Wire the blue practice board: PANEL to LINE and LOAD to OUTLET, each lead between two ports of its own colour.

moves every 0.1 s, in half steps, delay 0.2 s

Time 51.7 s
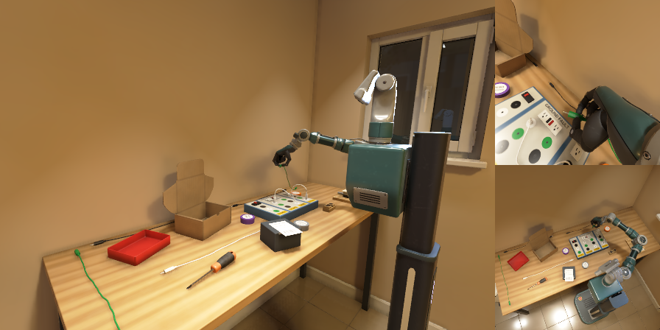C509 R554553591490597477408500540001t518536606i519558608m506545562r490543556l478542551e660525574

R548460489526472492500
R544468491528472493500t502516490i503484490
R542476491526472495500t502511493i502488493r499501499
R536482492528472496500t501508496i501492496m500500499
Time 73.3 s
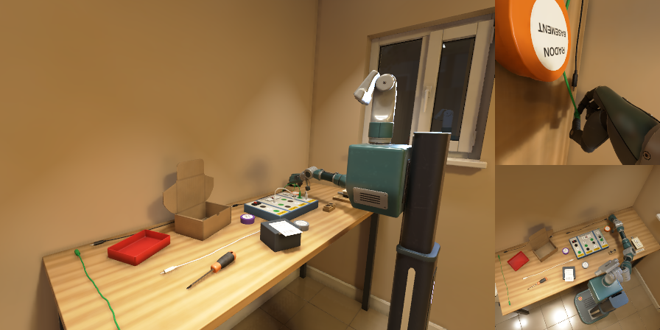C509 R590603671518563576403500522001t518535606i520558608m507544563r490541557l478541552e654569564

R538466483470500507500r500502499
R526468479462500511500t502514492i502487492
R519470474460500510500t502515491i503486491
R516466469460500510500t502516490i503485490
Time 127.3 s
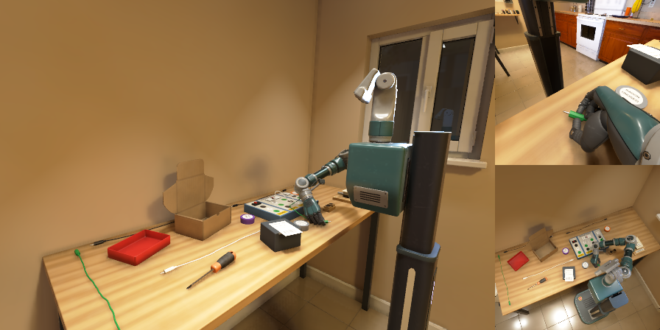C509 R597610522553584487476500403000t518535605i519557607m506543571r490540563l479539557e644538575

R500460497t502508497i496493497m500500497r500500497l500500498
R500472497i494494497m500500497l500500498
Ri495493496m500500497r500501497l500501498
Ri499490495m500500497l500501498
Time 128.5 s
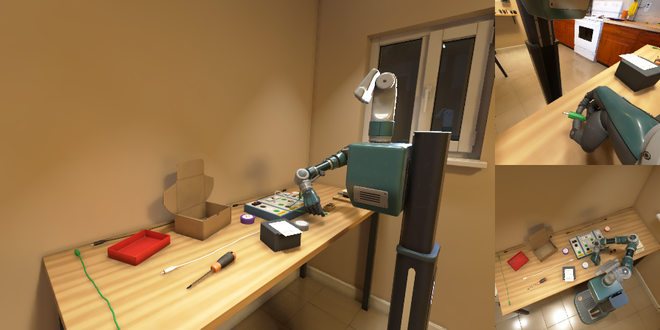C509 R595599523551585486473500404001t517535606i519557609m506545563r490542556l478542551e647532575

R473466520513520532500
R469462522513520532500e549478494
R464456525514520531500e543476492
R458448529514520531500e539476492
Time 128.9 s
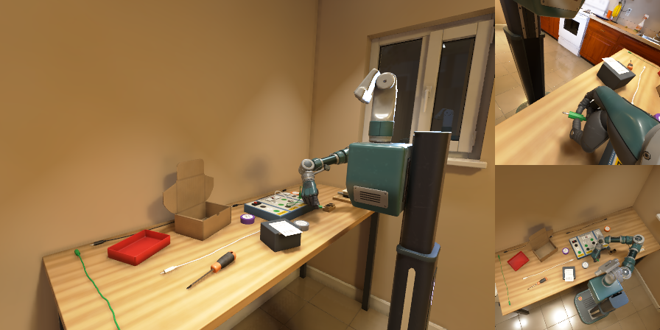C509 R589592527529595487461500408001t517535606i519557609m506545563r490542556l478542551e657528575

R455442534517520530500
R452436537520520530500
R450434537520520530500
R447432540520520530500
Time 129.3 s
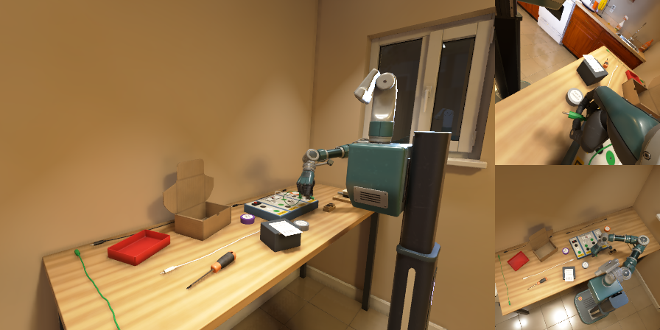C509 R579582534507600495448500414001t517535606i519557609m506545563r490542556l478542551e664524573

R447434540521520528500
R447438540522520527500
R450442537522520527500e502476497
R451450536524520525500
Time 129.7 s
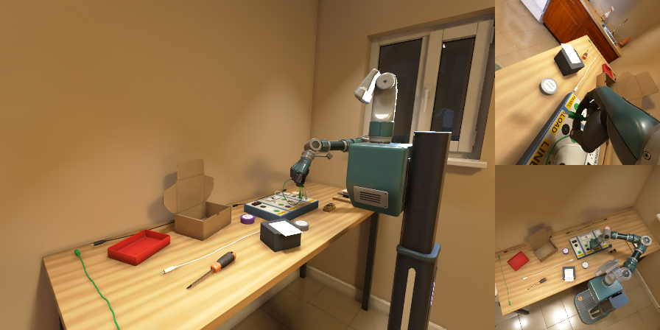C509 R568568544488599510437500422001t517535606i519557609m506545563r490542556l478542551e667520572

R453456532526520525500
R458470529526520525500t501510495i502489494r500501499
R462482527528520523500
R469500522526520522500
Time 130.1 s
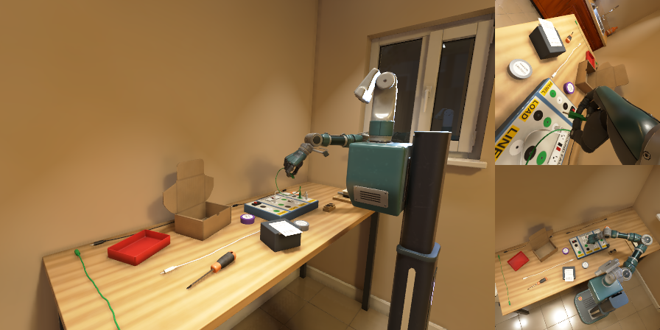C509 R557558553472591531425500433001t517535606i518557609m506545563r490543556l478542551e666515572

R474512515529520522500t502512494i503488493
R482526511530520520500t502510495i502490494l500500499
R486536509531520518500m500501500
R488558506530520517500t501509496
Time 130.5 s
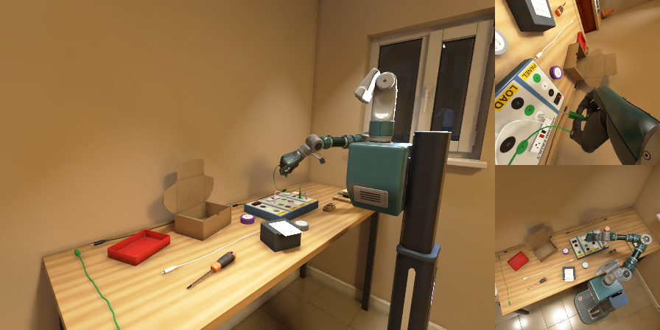C509 R551559557466580549418500443001t517535606i518556609m506545563r490543556l478542551e665515572

R490578503530516517500t501510495
R493590500520510513500
R497588498e489554502
R500576497503502502500e493540500
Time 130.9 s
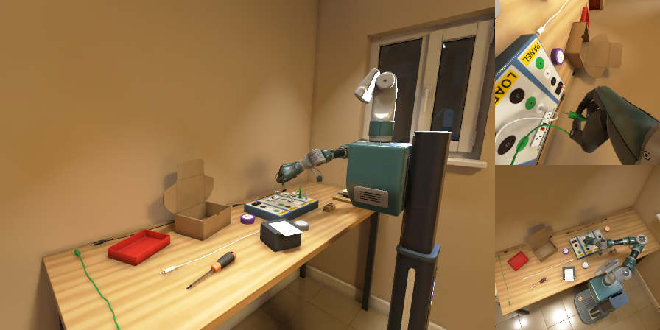C509 R549572560465565567412501453001t517535606i518556609m506545563r490543555l478542550e661524574

R502560497t501509496e494528498
R501536496e498518499
Re501512498
hold
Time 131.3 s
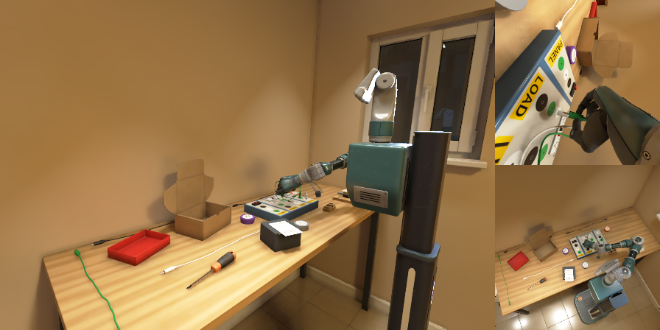C509 R549586559465563569411500455001t517535606i518556609m506545563r490543555l478542550e659533574

hold
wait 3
R501498498
hold
hold
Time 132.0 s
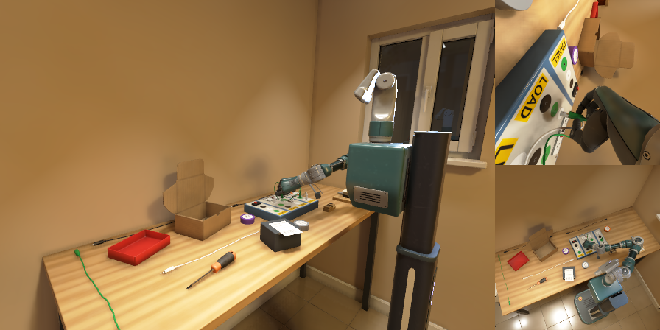C509 R549587559465563569411500454001t517535606i518556609m506545563r490543555l478542550e659535574

R500498497
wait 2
R500508497512500511500
R499518494519500522500
R502522491517500520500t501510495
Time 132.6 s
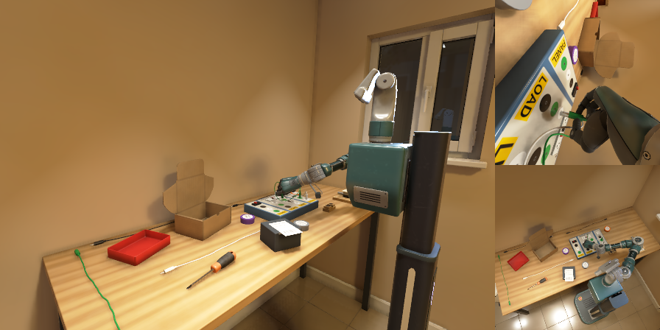C509 R549586560464562569411500454001t517535606i518556609m506545563r490543555l478542550e659535574

R500514493510500513500
R499508494
hold
hold
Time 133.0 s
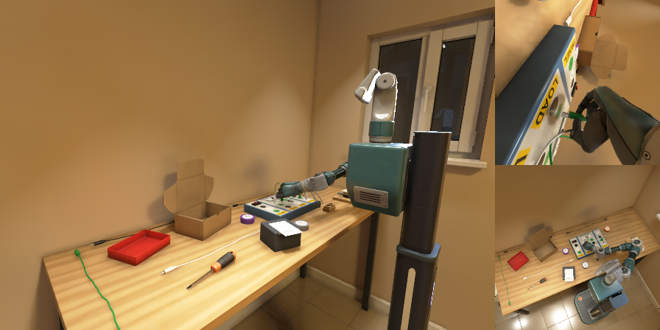C509 R549590559457551575411493454001t517535606i518556609m506545563r490543555l478542550e660542573

hold
R501502498
R501506498
R500510497
R500510497
R500510497
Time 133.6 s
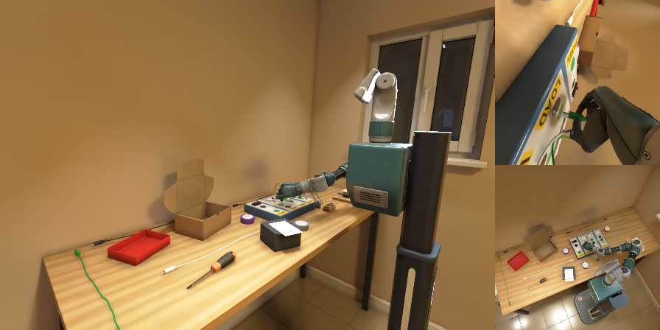C509 R549591559457551575411493454001t517535606i518556609m506545563r490543555l478542550e660543572

R501512496
Rt502511494i502489493
Rt503513494i503487492
Rt504514493i503485491
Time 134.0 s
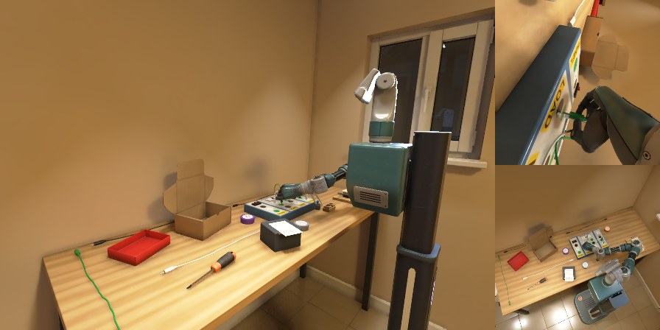C509 R548592559457550575412493454001t516535606i518557609m506545563r490543555l478542550e660544572

R503508500t504516492i503484490
Rt505517490i504482488
R503504500t505518490
R504498498
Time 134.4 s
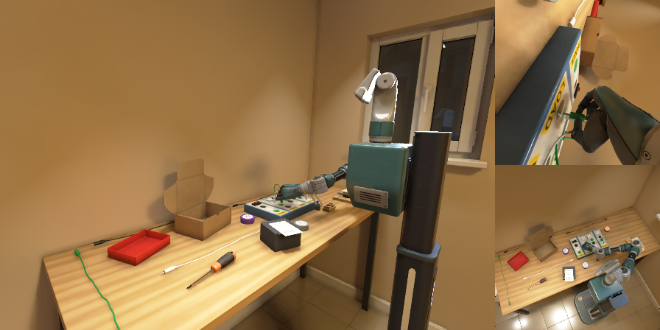C509 R548592559457550575412493454000t515536605i519557608m506545563r490543555l478542550e660545572

R501492498i504481488
R499490502
R497494500502500501500t504516491i504483489
R498502499t503512494i503487492m500500499e497496500
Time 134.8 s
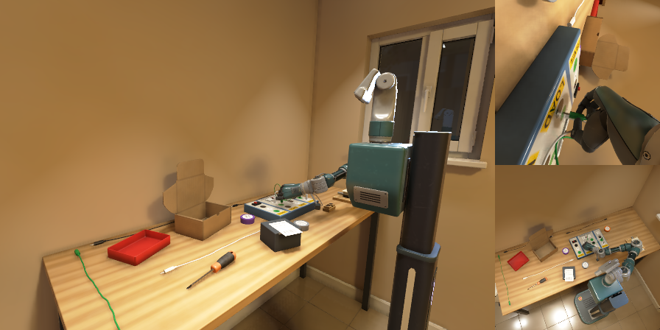C509 R549592559457551575411493454000t516536606i519557608m506545563r490543555l478542550e660544572

R500510497t502508497i502490495
R498512499
R500510497t502509496
Rt503511495i503488493m500500501
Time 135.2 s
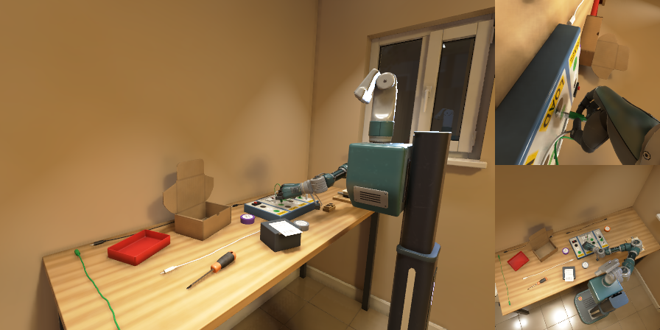C509 R548592560457550575411493454001t517535606i518557609m506545562r490543555l478542550e660544572

Rt504513494i503487492
Rt504514493i503485491
Rt504516491i504484489
Rt504518490i504481487
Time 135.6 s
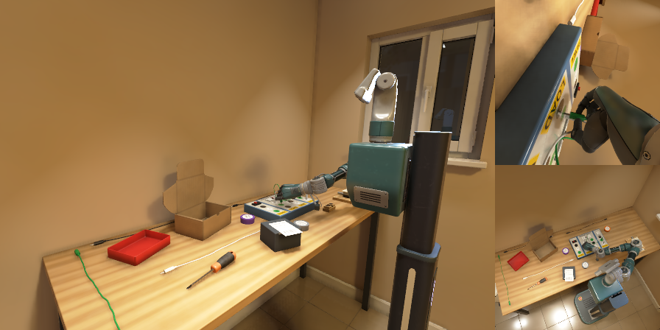C509 R548592559457550575412493454001t515535606i518557609m506545563r490543555l478542550e659544572

R501500498
R502492497t505518490
R501488498
R501486498t504516491i503483489
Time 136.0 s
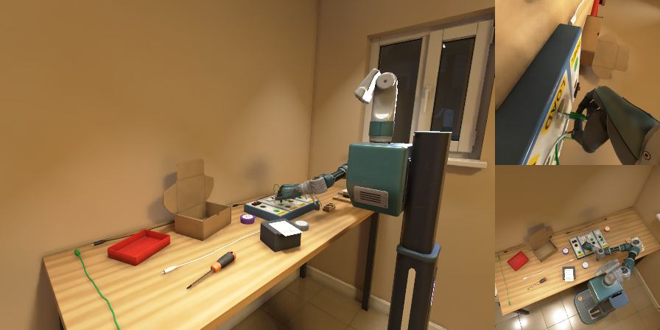C509 R548592559457550575411493454000t515536605i519556608m506545563r490543555l478542550e660544572

Rt503512494i502487492m500500499
Rt502508497i501491495
hold
hold
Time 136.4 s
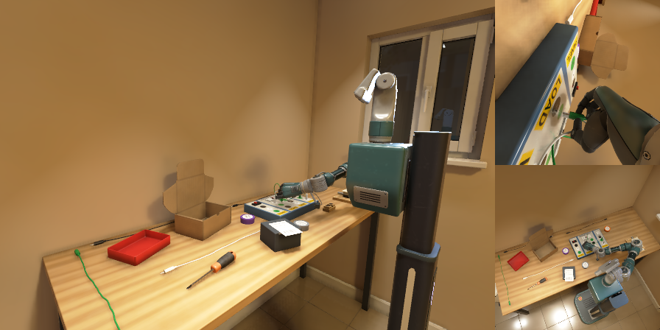C509 R548590560457550575411493454000t516535605i519556608m506545563r490543555l478542550e660543573

Rt502509496
R498500496
R495504496
R495508496
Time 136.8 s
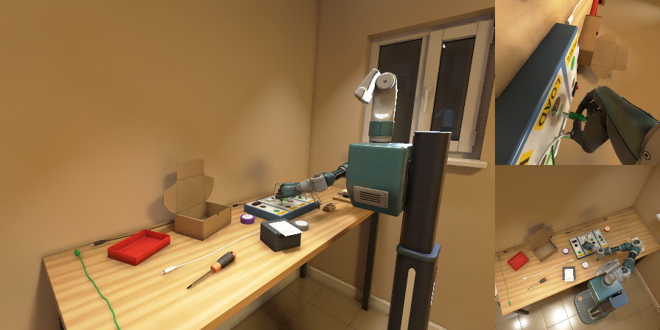C509 R548590560457550575411493454001t516535606i518557609m506545562r490543555l478542550e660543573

R497508498
R498508499
R501510498
R500508497
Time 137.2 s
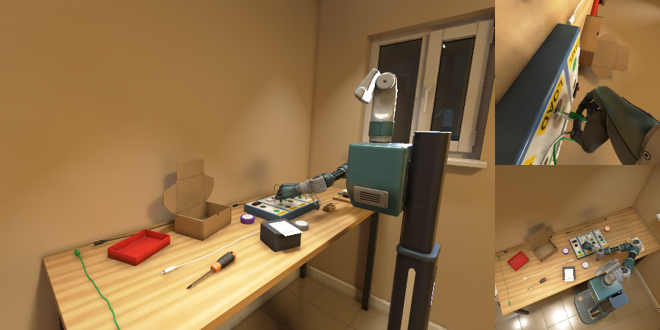C509 R547592559457550575411493454001t516535606i518557609m506545562r490543555l478542550e659544573

hold
R500504497t503511495i503489493m500500501
Rt503513494i503487492
R502502497t503514493i501485491
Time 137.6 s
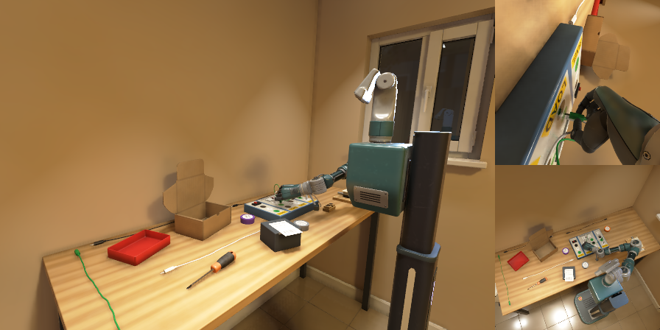C509 R547593559457550575411493454001t516535606i518557609m506545562r490543555l478542550e659545572

Rt503516491i498485490
Rt504514493i502485491
Rt504511495i502488493m500500499
Rt504508497i501490495
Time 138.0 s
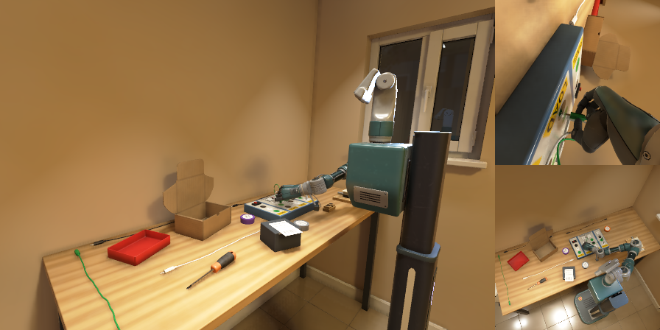C509 R547593559457550575411493454000t515536606i519556608m506545563r490543555l478542550e659545572

R500500497
Rt503509496
Rm500500501
hold
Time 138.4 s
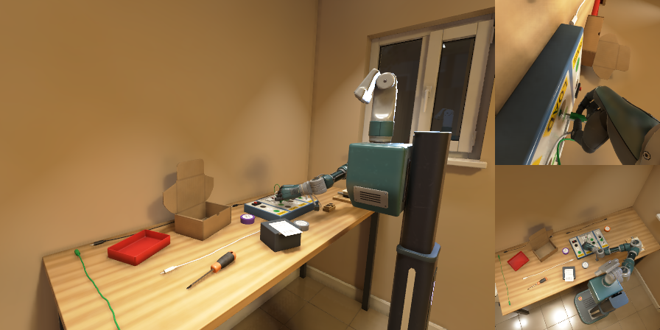C509 R547593559457550575411493454001t516535606i519556609m506545562r490543555l478542550e659545572

hold
hold
hold
hold
hold
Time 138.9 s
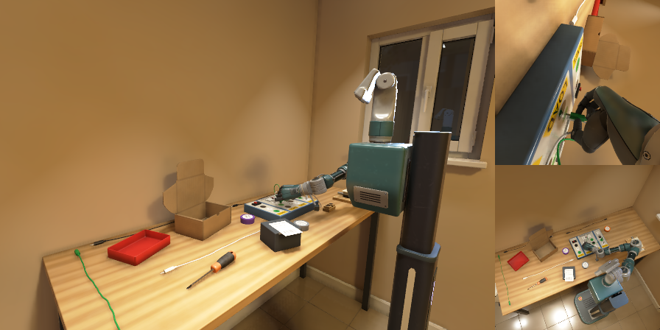C509 R547593559457550575411493454001t515535606i519556609m506545563r490543555l478542550e659545572

hold
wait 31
R502500497
R506500495
R506502495
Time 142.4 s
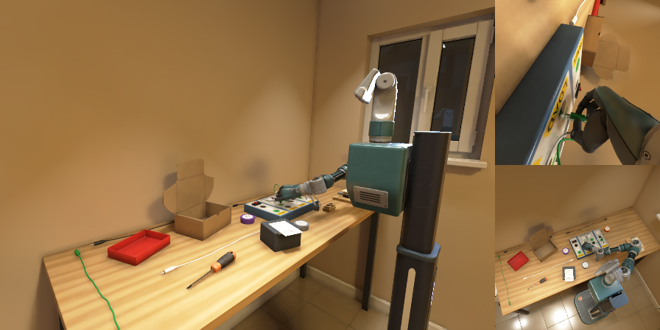C509 R547593559457550575411493454001t516535606i519556609m506545563r490543555l478542550e659545572

R506504495t503510495i502489494
R505506496t502512494i502488493
Rt503514493i502486491
Rt502516492i501484490
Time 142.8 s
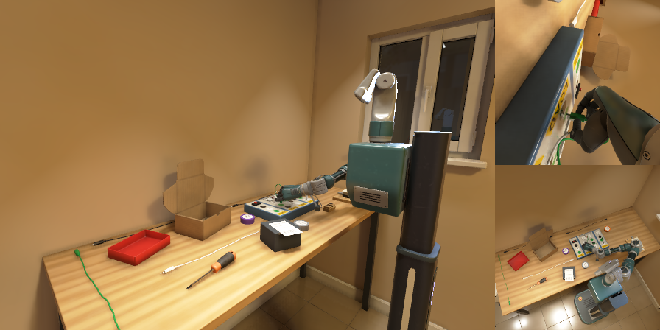C509 R548593559457550575411493454001t517535606i520557609m506545563r490543555l478542550e660545572

R502502497t503517490i502483488
Rt502516491i503484490
R500500497t502513493i503486492m500500499
Rt502515492i503485491
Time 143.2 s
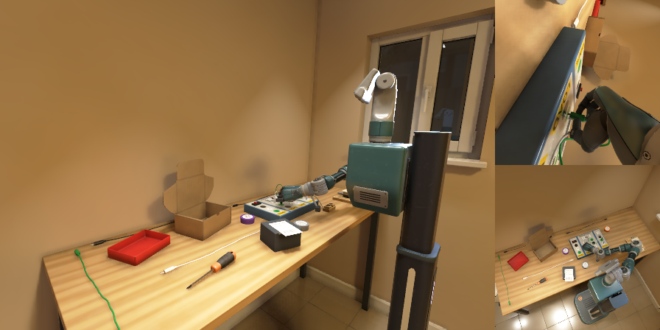C509 R549594559457550575411493454001t517535606i518557608m506545563r490543555l478542550e660545572

Rt502517490i503483489
Rt503518489i504482488
Rt503519489m500500501
hold
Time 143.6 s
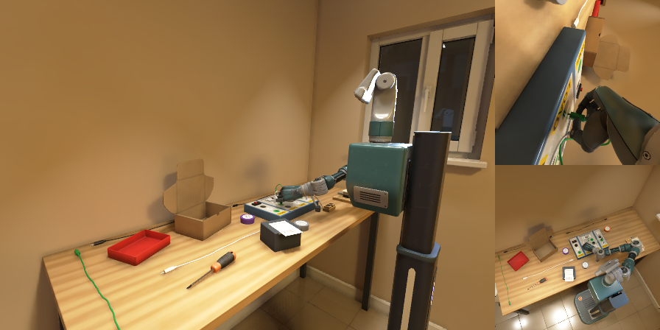C509 R549594559457550575411493454001t517535606i519557608m506545562r490543555l478542550e660545572

hold
hold
hold
hold
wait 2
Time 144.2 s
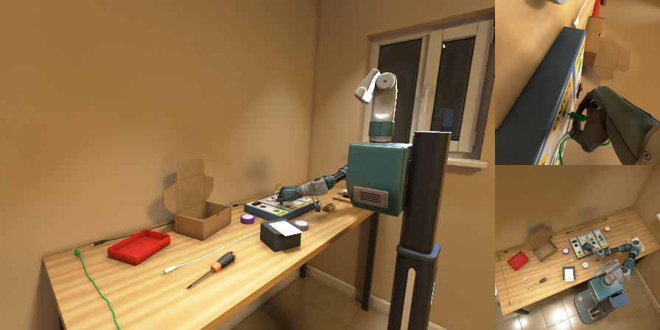C509 R549594559457550575411493454001t517535606i518557608m506545563r490543555l478542550e660545572

hold
hold
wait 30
R501504496
R502508497t503524483i506477482l500500501
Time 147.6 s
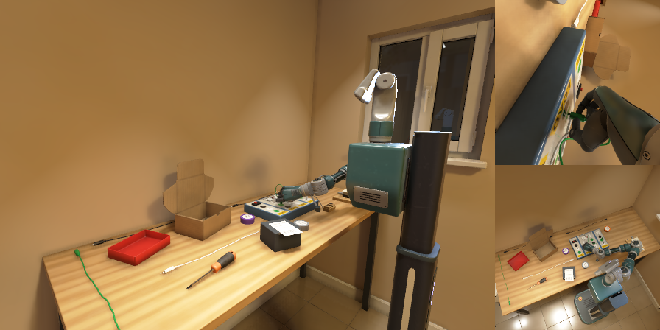C509 R549594559457550575411493454001t518535606i518557608m506545563r490543555l478542550e660545572

R504512495t503525482i506476481
R504516495
R504518495
R505522496
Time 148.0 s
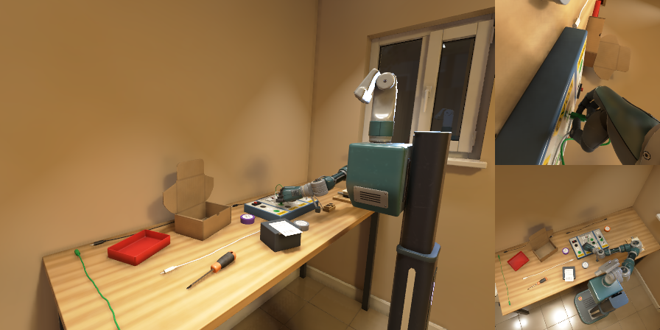C509 R549595559457550575411493454000t518536606i518557608m506545563r490543555l478542551e660546572

hold
hold
hold
hold
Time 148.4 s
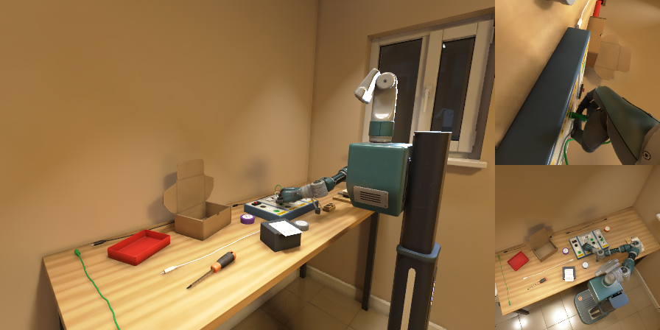C509 R549596559457550575412492454000t516536606i518557608m506545563r490543555l478542551e660547572

R504506495
R502498497
R501494498
R502492497
R501494496t504526481i506475481l501500500
R501498496
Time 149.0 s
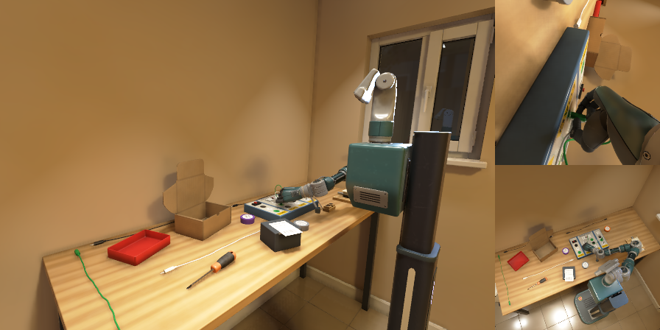C509 R549596559457551575411493454000t518536606i518557608m506545563r490543555l478542551e660547572

hold
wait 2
Rt502519487i504481487m500499502r500499502l500499501
Rt501506496i501495495m500498507r500498506l500499503
Rt500496501i499505499m500499507r500499506l501497506
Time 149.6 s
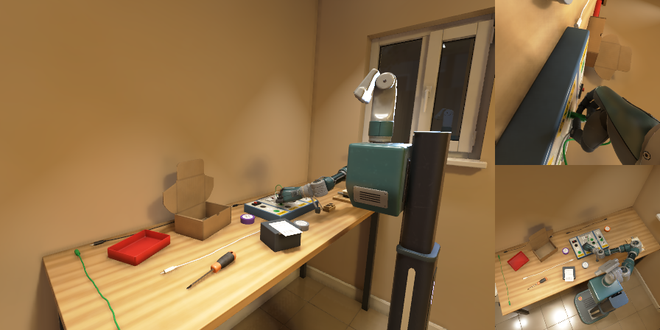C509 R549596559457550575411493454000t518536606i518557608m506545563r490543556l478542551e660547572

Rt500495501i499506499r500498508l501498507
Ri499505500m500500502
Rt500497499m500500502
Rt500499499m500500502
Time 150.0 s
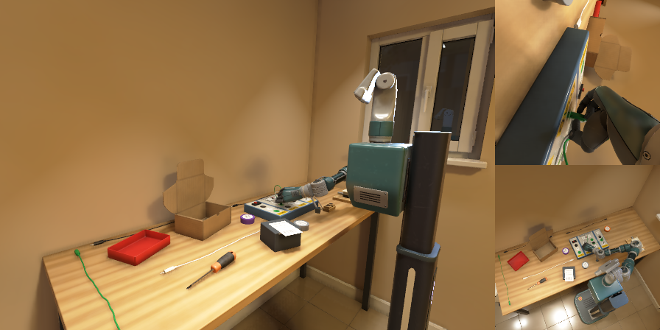C509 R549596559457550575411493454006t518532607i518562607m506544570r490541564l479539558e660547572

R501496496t500497499i500502500m500500502r500500501
R505474486t500497500i500503500m500500502e502482504
R512446477501500498500m500500502
R512416474500502497500
R508398479495504496500
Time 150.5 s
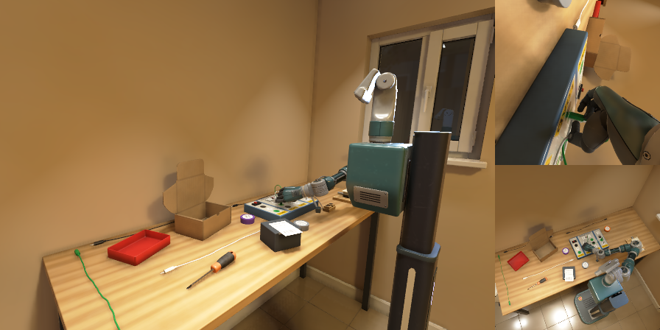C509 R549594558457550575411493454011t518529606i518565607m506544573r490540566l479539559e660546572

R498394489486510492500e489430512
R490402500477516488500
R482420504471520486500
R481438506470522487500
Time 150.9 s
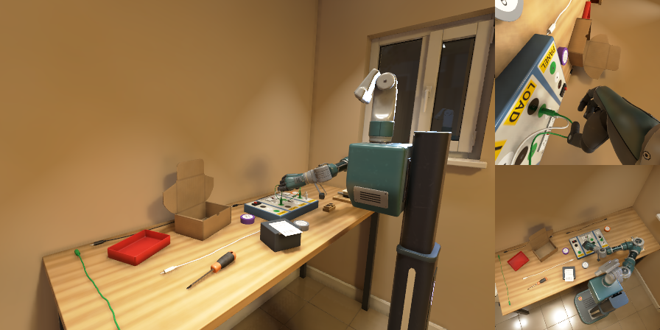C509 R551576554461554574410494457012t518528606i518567608m506544574r490540566l479539559e660535574

R480450507468524489500
R476454509467524490500
R469462512466524492500
R464470511468524493500
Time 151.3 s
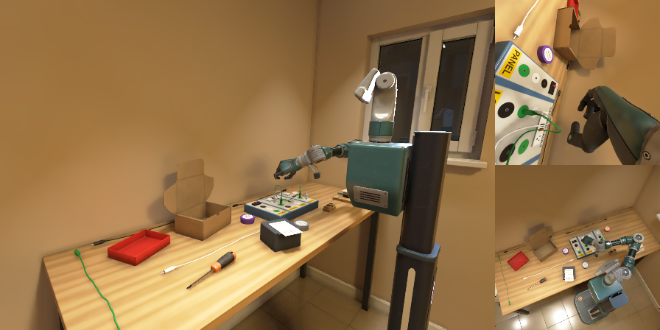C509 R548563556477571566404495472012t518528606i518567608m506544574r490540566l479539559e652524575

R460480513468524493500
R458486513468524496500
R453494512467524498500
R452502514468524499500
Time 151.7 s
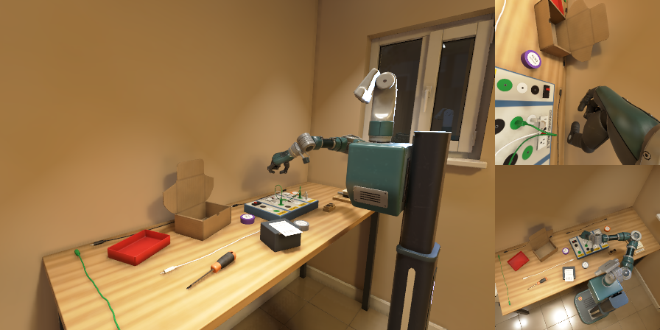C509 R542557558492586550401496490012t518528606i518567608m506544574r490540566l479539559e643519575

R449510514470524500500e460506497
R448516516469524502500e461506496
R446522515468524503500
R448524516468524506500
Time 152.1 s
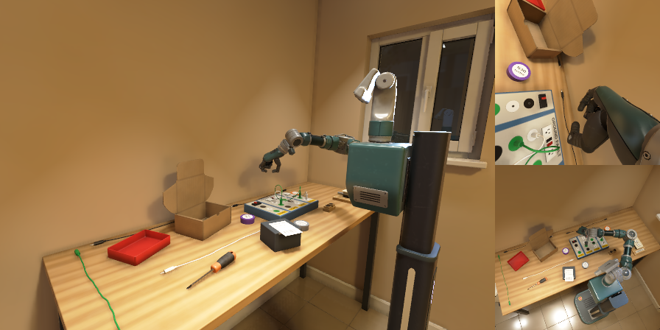C509 R532557561500595531400498507012t518528606i518567608m506544574r490540566l479539559e634519575

R448528519470524507500
R450532520470524507500
R450538520470524510500
R453538522472524511500
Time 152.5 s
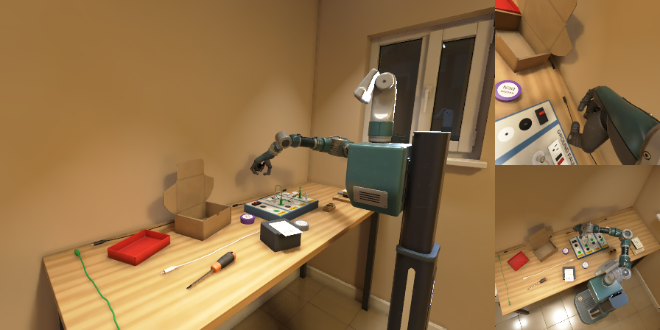C509 R521562564501600508403499524012t518528606i518567608m506544574r490540566l479539559e626523573

R458540523472524511500
R461540526472526514500
R464542528471526516500
R470542530472526517500
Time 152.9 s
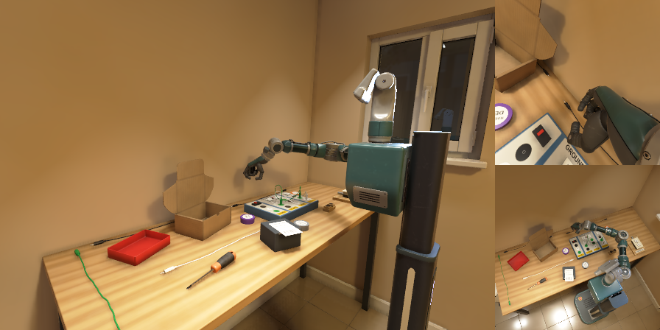C509 R512570568494599487409500541012t518528606i518567608m506544574r490540566l479539559e620530572

R473542530474524518500
R476542529477524518500
R479546534477526518500e499540492
R481552538478526519500e496536492
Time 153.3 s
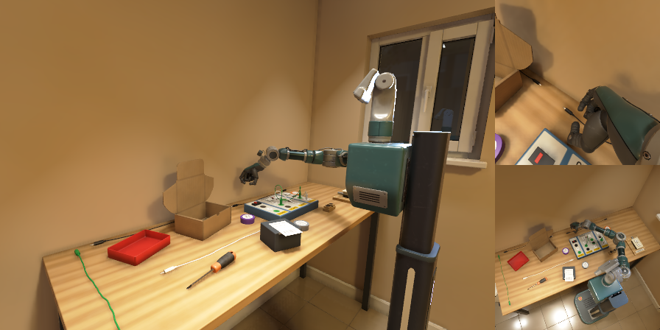C509 R504578573480593470417500556012t518528606i518567608m506544574r490540566l479539559e619539571

R483566540484520515500
R486574539491514508500
R490570527
R495554516
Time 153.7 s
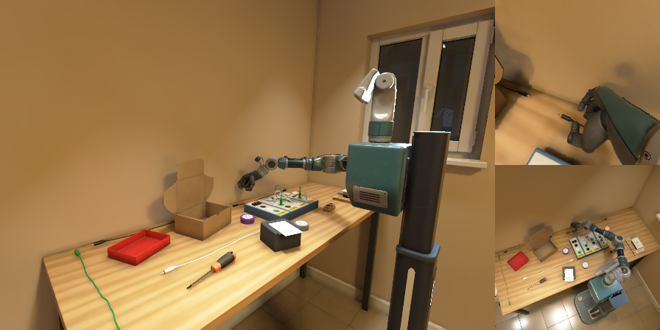C509 R499589581464585461428500569012t518528606i518567608m506544574r490540566l479539559e618546569

R499530504
hold
hold
hold
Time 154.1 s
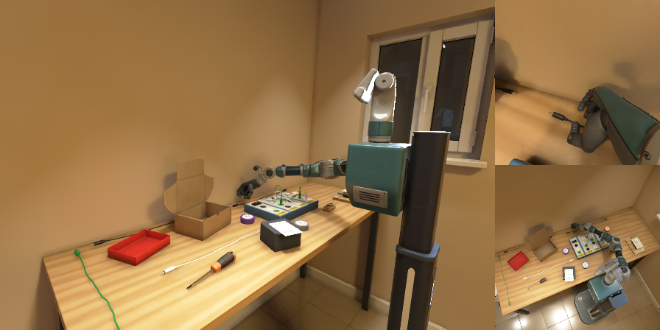C509 R498600586461584461430501571012t518528606i518567608m506544574r490540566l479539559e615552566

hold
R485508484500504500500
R469518472500506500500
R459528462500508500500
R461530466500508500500
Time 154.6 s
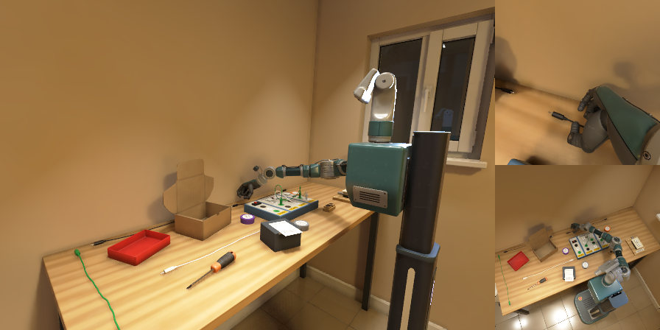C509 R497601585461584461430501572012t518528606i518567608m506544574r490540566l479539559e614552566

R473532472
R485530484t500502500i500497500
R494524491t500503499i500498499r500500499
R499516494t500508497i501493497m500500498r500500498l500501498
